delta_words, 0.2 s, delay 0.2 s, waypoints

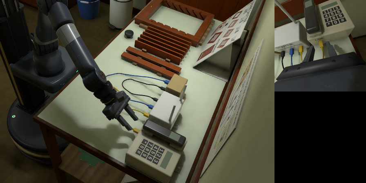R 64 845 575, 67 67 -33, -45 0 -89, 42. Base. Camera 923, 8 75 66, 99 -10 0

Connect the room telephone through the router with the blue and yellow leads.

R left 28 up 29 away 13 tipaway 0 open 26 B500500500
